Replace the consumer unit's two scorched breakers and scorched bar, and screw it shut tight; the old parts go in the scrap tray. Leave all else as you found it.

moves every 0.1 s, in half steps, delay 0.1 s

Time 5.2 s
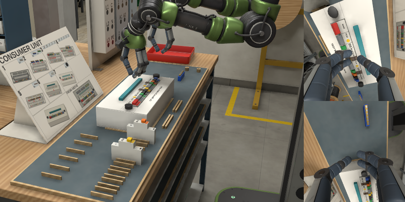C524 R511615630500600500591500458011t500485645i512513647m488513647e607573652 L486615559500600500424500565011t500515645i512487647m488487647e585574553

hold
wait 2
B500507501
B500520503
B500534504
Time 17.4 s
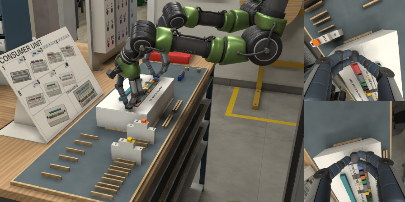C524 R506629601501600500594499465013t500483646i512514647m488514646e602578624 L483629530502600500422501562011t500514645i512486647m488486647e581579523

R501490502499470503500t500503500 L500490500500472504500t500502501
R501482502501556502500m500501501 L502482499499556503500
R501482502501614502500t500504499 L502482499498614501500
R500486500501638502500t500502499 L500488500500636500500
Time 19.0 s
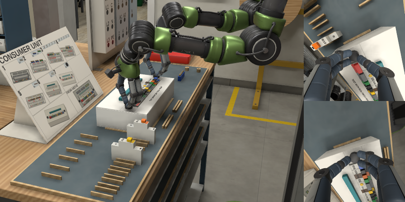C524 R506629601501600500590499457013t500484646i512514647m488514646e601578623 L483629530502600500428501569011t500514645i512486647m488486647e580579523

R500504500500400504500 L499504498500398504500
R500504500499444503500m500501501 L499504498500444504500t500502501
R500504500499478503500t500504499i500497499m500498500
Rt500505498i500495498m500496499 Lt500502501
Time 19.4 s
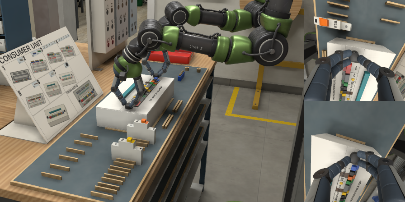C524 R506629601500600500600500509013t500484645i512514647m488514646e606579627 L483629530500600501402500522012t500515645i512486647m488486647e586580524

Lt500502501
R503502501500502500500 L500502500498500501500i500499500
R503494501500536500500 L503494501498534501500
R503482501500580500500i500497499 L503484501500578500500
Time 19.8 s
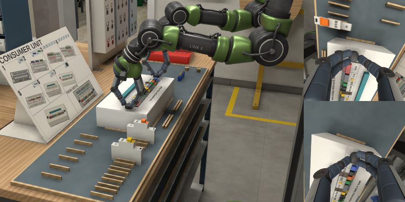C524 R506629601500600500600500509011t500485645i512512646m488513646e606579627 L483629530500600500402500522013t500516646i512486647m488486647e586580524

R501480502500616500500t500504499i500497499 L503480501500616500500
R501482502501636502500t500503499m500497499 L500484500501636502500
R501490502501644502500t500497502i500504501m500503501 L501490502503646501500t500499500i500501500
R501496502503646501500 L501496502503648501500t500498499
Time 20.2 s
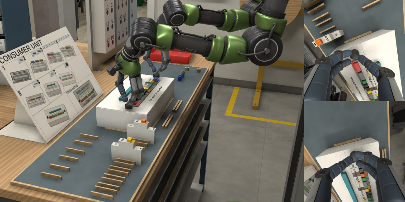C524 R507627601501600499583499444004t500489643i512509645m488510645e602578624 L484627530500600499438501579014t500517646i512485647m488486647e582579523

R501498502503620501500 L501498502503620501500
R501500502503572501500i500502501 L503500501502572499500
hold
hold
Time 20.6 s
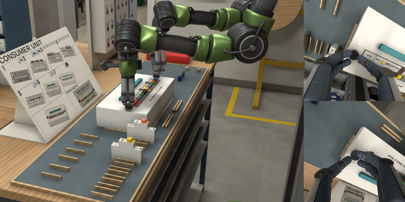C524 R506627601500600500533500406011t500485645i512514646m488514646e593575619 L483627530499600500498500600012t500515645i512486647m488486647e571576521

hold
hold
hold
R501492502 L501492502
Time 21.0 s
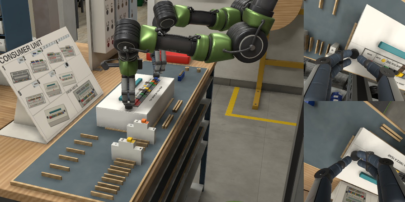C524 R507627601500600500532500405011t500485645i512514647m488514646e592575619 L484626530500600500499500600012t500515645i512486647m488486647e570576521

R501484502 L501484502
R503478501 L503478501
R504478500 L504478500
L504484500
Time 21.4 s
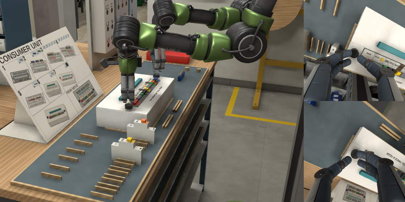C524 R506624601500600500532500405011t500485645i512514647m488514646e592575619 L484624530500600500499500600012t500515645i512486647m488486647e570576521

R503492501
hold
hold
hold
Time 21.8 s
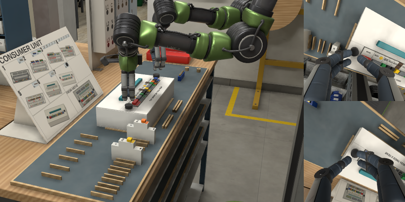C524 R507623601500600500532500405011t500485645i512514647m488514646e592574619 L484623530500600500499500600012t500515645i512486647m488486647e570576521

R503504501 L501502502
R503508501 L501506502
R503512501 L501510502
R503512501500498500500 L503512501500498500500
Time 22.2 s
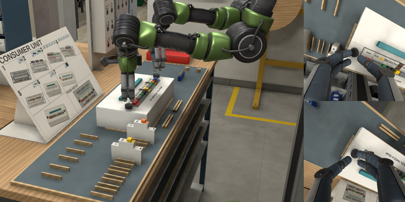C524 R506624601500600500532500405011t500485645i512514647m488514646e592574619 L484624530500600500499500600012t500515645i512486647m488486647e570576521

R503512501 L503512501
R503514503500506500500 L503514501500506500500
R503520503500548500500 L503520501501548502500
R503524503500580500500 L504524500501580502500
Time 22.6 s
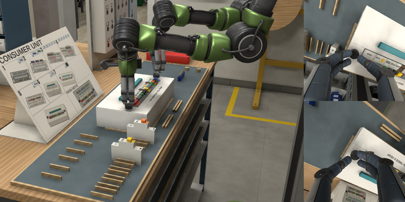C524 R507626601500600500530500405011t500485645i512514647m488514646e592574619 L484626530500600500501500600012t500515645i512486647m488486647e570576521

R501520502500532500500 L503520501500532500500
R500514500500450500500 L501512502500450500500
R503512501500384500500 L501508502499384498500
R503510503502358499500m500504503 L501506502500358500500t500501501
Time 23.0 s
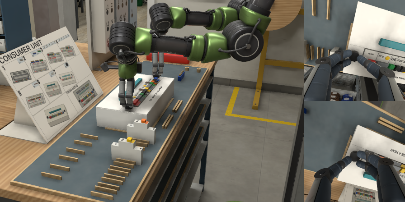C524 R506629601499600499524499403010t500485645i512514647m488510644e589573618 L483629530500600500507500600011t500515645i512486647m488486647e567575521

R503508503502352499500m500506504 L500506500500350500500
R503508503503352501500m500508505 L500506500501350502500
R503508503501356502500m500509505 L499506498501354502500t500501502
R503506503501366502500m500511505 L499504498499366503500t500502502
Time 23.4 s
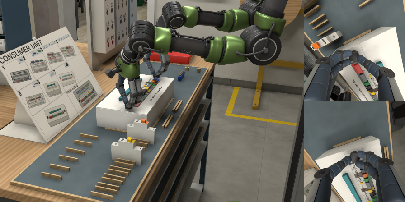C524 R506629601501600499590499457009t500485646i512514647m488508644e601577623 L483629530501600500427501569011t500514645i512486647m488486647e580579523

R502498504502436504500m500512505 L500496500499436503500
R502486504503524501500m500513506 L500486500499524503500
R503484503503596501500m500514505 L503482501500596500500
R503486501503630501500m500511504 L503484501501630502500t500502501
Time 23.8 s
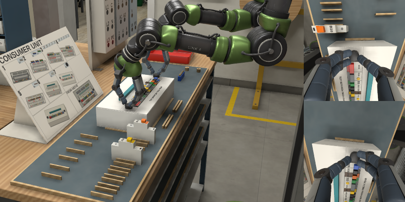C524 R506627601501600500598499482013t500485646i512514647m488516648e605579626 L483628530501600499412501548012t500515646i512486647m488486647e585580524

R503492501502644504500m500498499 L503490501503644501500t500500499
R503494503503648501500m500494497 L503494501503648501500t500499499
R503504503503648501500m500493497 L503502501502648499500
R502516504502646499500 L503516503502646499500
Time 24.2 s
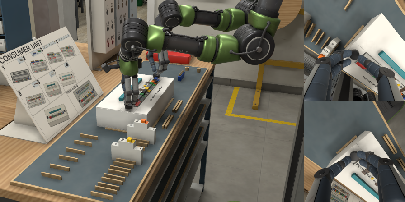C524 R507627601500600499550499414014t500485646i512514647m488517648e597576621 L484627530500600499479501598012t500516646i512486647m488486647e575578522

R502520504502586499500m500498499 L503520503504586498500
R501514502502490499500 L502514504502490499500
R503506501502406499500m500499500 L503508501499406498500
R503506501502364499500m500499500 L503508501499364498500
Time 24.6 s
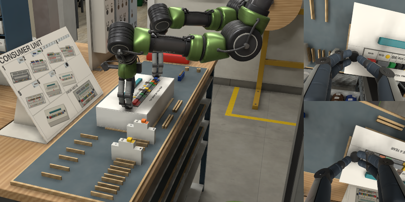C524 R506629601500600499517499401013t500485646i512514646m488515646e588573618 L483629530499600500515500599011t500514645i512486647m488486647e566575521

R501506502502352499500 L502508499500352500500t500501501
R501506502501350502500 L500508500500350500500
R503504501501354502500 L500506500501352502500t500502501
R503504501499358503500 L499506498501358502500
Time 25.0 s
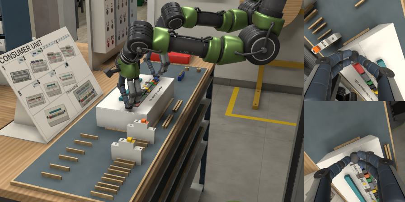C524 R506629601501600499586499449013t500484646i512514646m488514646e600577623 L483629530501600500434501575011t500514645i512486647m488486647e579578523

R501498502502402504500t500502500 L500500500499402503500
R501488502499490503500 L500488500499490503500t500503502
R503480503501570502500 L503482501499570503500
R503480501501620502500t500503499 L502482499501620502500
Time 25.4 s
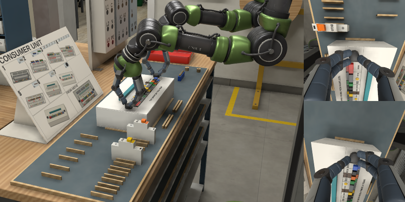C524 R506628601501600500599499488012t500484646i512514647m488514646e605579626 L483628530501600500409501542013t500516646i512486647m488486647e585580524

R501488502501640502500t500501499 L502488499501640502500t500499500
R501494502501646502500t500499500 L501492502503646501500
R501500502503648501500t500499500 L502500504502648499500t500498499
R503512501502648499500 L503512501502648499500t500499499
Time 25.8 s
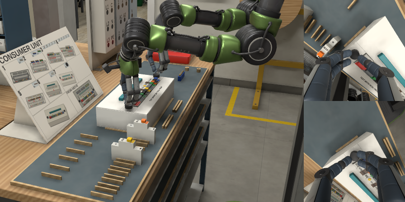C524 R507627601500600499558499419011t500486645i512514647m488514647e598577622 L484626530500600499470501595013t500516646i512486647m488486647e577578522

R503520503504618498500 L503520501502618499500
R502516504502528499500 L503516503502528499500
R503508501502436499500 L503510503501436497500
R503506501500376500500 L504508500499376498500
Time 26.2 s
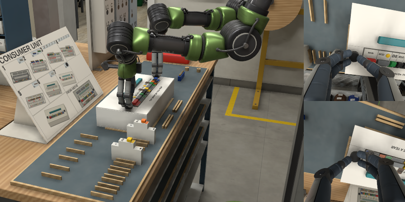C524 R506629601500600500511500401012t500485645i512514647m488514646e588573617 L483629530499600500521500598011t500514645i512486647m488486647e566575521

R503506501502356499500 L503508501499356498500t500502501
R501506502502352499500 L500508500500350500500
R501506502501352502500 L500508500500350500500
R503504501501356502500 L499506498499356503500t500503502
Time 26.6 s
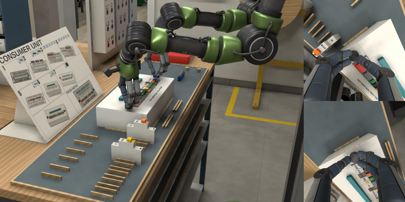C524 R506629601501600500581499441013t500484645i512514647m488513646e598577622 L483629530501600500441501581011t500514644i512486647m488486647e577578522

R503504501499368503500m500501501 L499504498499368503500
R501502502500408504500 L499504498500408504500
R501504502499452503500t500502500
Lt500504502
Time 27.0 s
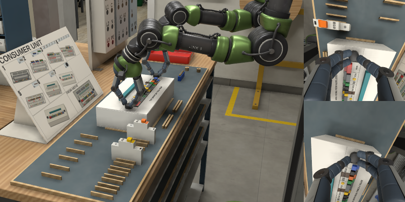C524 R506629601500600500600500507013t500484645i512514647m488514646e606579627 L483629530500600501403500524011t500513645i512486647m488486647e586580524

Rm500501501
R501504502t500502500 Lt500504502
R501502502501506502500 L500502500500506500500t500504502
R503492503500544500500t500502500m500501500 L503494501499542498500t500503501
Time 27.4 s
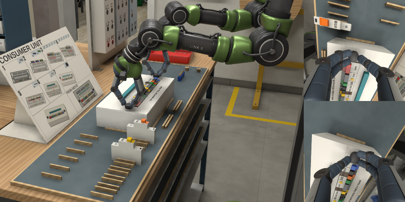C524 R506629601500600500599500510012t500485646i512514647m488514647e606579627 L483629530500600500402500521014t500516646i512486647m488485647e587580524

R503482503502586499500 L503482501500586500500
R503480503502622499500 L503480501500622500500t500500499
R500484500501638502500 L501484502501638502500t500498499
R501492502501644502500t500499500m500499500 L501492502501646502500t500497499
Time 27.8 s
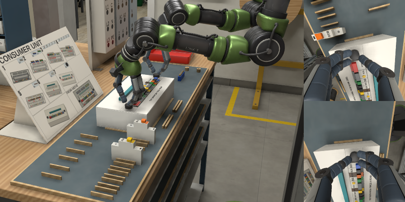C524 R507627601501600499591498459011t500486646i512514647m488515647e604578625 L484627530501600499426501567015t500518647i512486647m488486647e583579523

R501496502503646501500 L503496501503648501500
R501508502503648501500 L503506501502648499500t500498499
R503518501502642499500 L503518501502640499500
R503520501502568499500 L502520504502566499500
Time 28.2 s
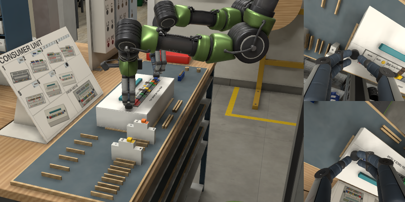C524 R506627601499600499526499403012t500485646i512514647m488514647e593575619 L484627530499600499505501600012t500515646i512486647m488486647e571576521

R503512503502470499500 L502512504502470499500
R503506503502394499500 L503508501499394498500
R503506501502360499500 L503506501499360498500
R503506501502352499500 L502506499500352500500
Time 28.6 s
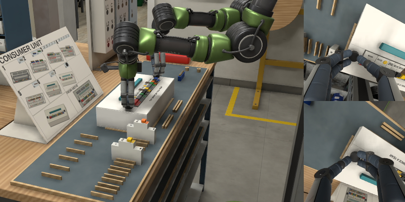C524 R506629601500600499540499408012t500485646i512514646m488514647e592574619 L483629530500600500490500600011t500514645i512486647m488486647e570576521

R503506501500350500500 L500508500500350500500t500501501
R503506501500354500500m500501500 L499506498499354503500t500502502
R503504501501360502500 L499506498499358503500
R501496502500418504500 L500498500500418504500
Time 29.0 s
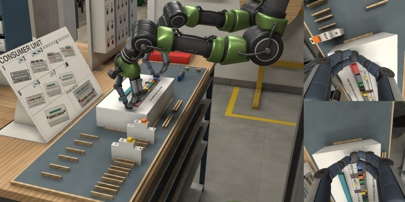C524 R506629601502600500596498472012t500484646i512514646m488513646e602578625 L483629530501600500417501556011t500514645i512486647m488486647e582579523

R502486504500506504500 L500488500499508503500
R501480502499584503500t500502499m500501500 L502482499501586502500
R500482500500626500500 L500484500500626500500t500502501
R500490500501642502500t500501500 L502490499501642502500t500500499
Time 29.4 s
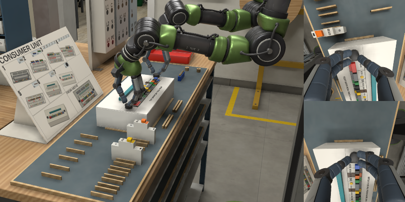C524 R507627601501600500594499467012t500485645i512514647m488514646e605579626 L484627530501600500421501561013t500516646i512486647m488486647e584579524

R501494502503646501500 L503494501501646502500
R503502501503648501500t500499500 L503500503503648501500t500499499
R503514503502648499500 L503512503502646499500
R503520503502602499500 L503520503502602499500
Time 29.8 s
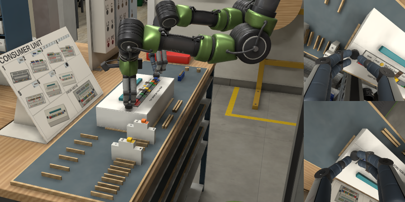C524 R507627601500600499534499406012t500485645i512514647m488514646e594575620 L484627530499600499497501600012t500515646i512486647m488486647e573577522

R502516504502508499500 L501516502501508497500
R503508501500420500500m500499500 L503508501499422498500
R503506501500370500500 L503506501500370500500
R503506501502354499500t500501501 L503506501500354500500
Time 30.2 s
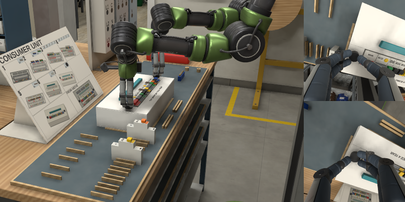C524 R506629601500600499532499405013t500484645i512515646m488514646e590574618 L483629530500600500499500600012t500515645i512486647m488486647e568576521

R501506502502352499500m500500501 L500506500500350500500
R501504502501352502500 L499506498500352500500
R503504501499356503500t500502500 L499504498499356503500
R503500501499388503500i500499500m500500501 L500500500499388503500
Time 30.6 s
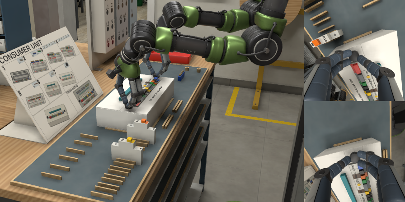C524 R506629601501600500594499465013t500484646i512515647m488514646e602578624 L483629530502600500422501563012t500515645i512486647m488486647e581579523

R501490502499472503500 L500490500500470504500
R502480504501556502500t500503499 L500482500499556503500
R503480501501614502500 L502480499501614502500t500500501
R502486499501638502500t500501500 L503486501501638502500
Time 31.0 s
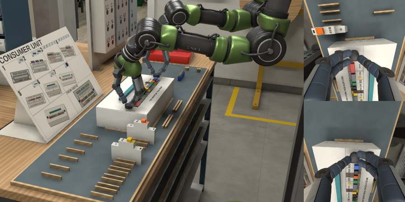C524 R506627601501600500597499474011t500485646i512514647m488514647e605579626 L483627530501600500416501554012t500515645i512486647m488486647e585580524

R500494500501646502500t500499500m500500499 L501492502501646502500
R501498502503646501500 L501498502501648502500
R502510504502646499500 L501510502502646499500t500500499
R503520503502630499500 L503520501502630499500
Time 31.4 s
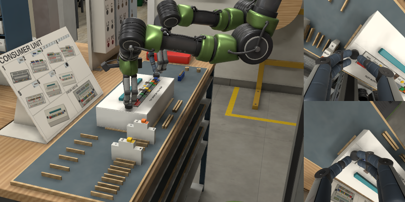C524 R507626601500600499542499409011t500485646i512514647m488514646e595576621 L483626530499600499488501599012t500515646i512486647m488486647e574577522

R503518503502548499500 L503518503501548497500
R503512501502454499500 L503510503501454497500
R503510503502384499500m500502502 L504508500499384498500
R503510503502358499500 L503506501500358500500t500501501
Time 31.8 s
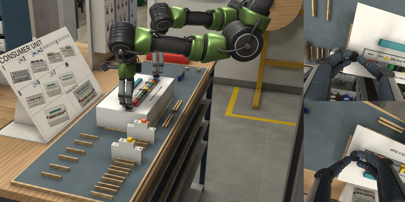C524 R506628601499600499524499403011t500485646i512514647m488511644e589573618 L483629530500600500507500600011t500514645i512486647m488486647e567575521

R503510503502352499500m500505504 L502506499500350500500
R503510503502352499500m500506504 L500506500500350500500t500501502
R503508503500354500500m500508505 L500506500498354501500
R503508503501362502500m500509505 L500506500499362503500
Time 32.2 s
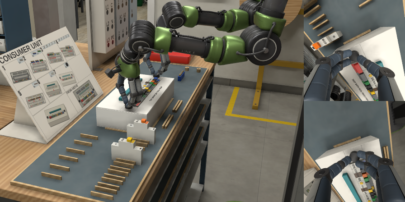C524 R506628601501600499590499456010t500484646i512514647m488509644e601577623 L483628530501600500428501569011t500514645i512486647m488486647e580579523

R502506504502400504500m500511505 L500506500500400504500t500502502
R502508504502444504500m500512505 L500506500500444504500
Rm500513505
R502508504m500514505 Lt500504501
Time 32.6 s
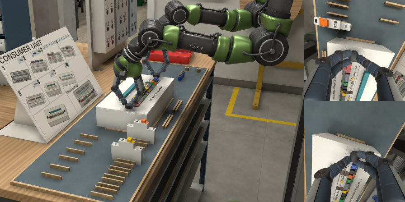C524 R506628601500600500600500509010t500485646i512514647m488509645e606579627 L483628530500600501402499522010t500513646i512486647m488486647e586580524

hold
Rm500515506 L500506500t500505501
Rm500516506
Lt500504501
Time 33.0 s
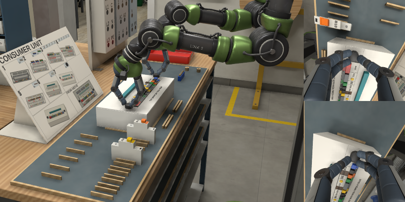C524 R506628601500600500599500510011t500485646i512514647m488511645e606579627 L483629530500600500402500521012t500515646i512486647m488486647e587580524

R503510503500502500500m500517505 L500504500500502500500
R506500504500536500500m500517505 L502494499500536500500
R506488504502578499500m500517505 L503482501500578500500t500499500
R506484504502616499500m500517505 L503478501500616500500
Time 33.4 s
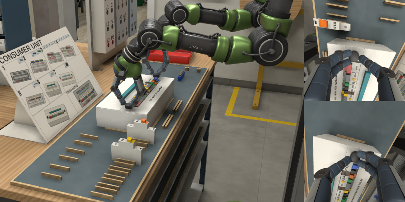C524 R506628601501600499600499499013t500485646i512514647m488515647e606579627 L483628530501600500405501532015t500519647i512486647m488486646e586580524

R500484500501636502500m500500499 L501482502501636502500t500497499
R500490500502644504500m500490497 L502490499501644502500
R501494502503646503500m500488496 L503494501503648501500
R501504502503648501500 L501504502503648501500
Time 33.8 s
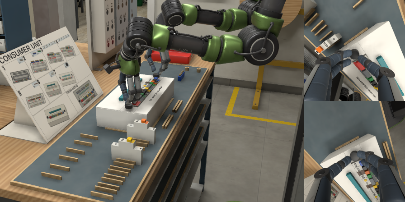C524 R507626601500600499568499427016t500485646i512514647m488521649e600577623 L484626530500600499457501590013t500516646i512486647m488486647e579578523

R503518501502646499500m500495499 L501518502502646499500
R503520501502586499500 L503522501502584499500
R502514504502490499500m500499500 L503514503501490497500
R503506501501406497500 L503506501499406498500
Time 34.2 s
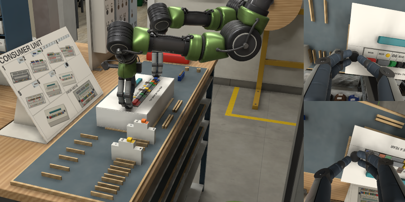C524 R506628601499600500505500400013t500485646i512514647m488514647e588573617 L483629530499600500526500597012t500515645i512486647m488486646e566575521

R503504503500364500500 L503506501499364498500
R503504501500352500500 L503506501500352500500
R501504502500350500500 L500506500500350500500
R501504502501354502500 L500504500499354503500
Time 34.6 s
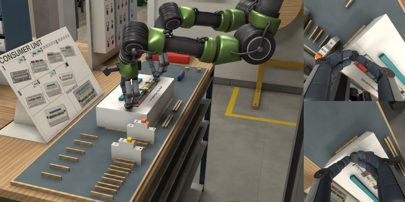C524 R506629601501600499573499431013t500484646i512514647m488514646e597576621 L483629530501600500452501588012t500515645i512486647m488486647e575578522

R501502502501358502500t500502500 L499504498499358503500
R501496502500402504500 L500496500500402504500
R501486502500488504500 L500486500499488503500t500500501
R503478501499570503500t500503499 L501480502499570503500
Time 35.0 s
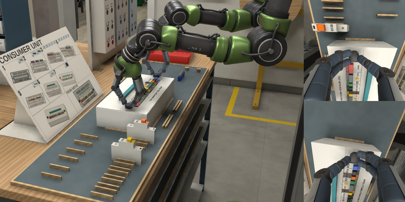C524 R506628601501600500600499496013t500484646i512514647m488514647e605579626 L483628530501600500406501535012t500515645i512486647m488486647e585580524

R502480499501620502500 L500482500501620502500
R500488500501640502500t500500499 L502490499501640502500
R501494502501646502500t500499500 L500494500503646501500
R501500502501648502500 L501500502503648501500
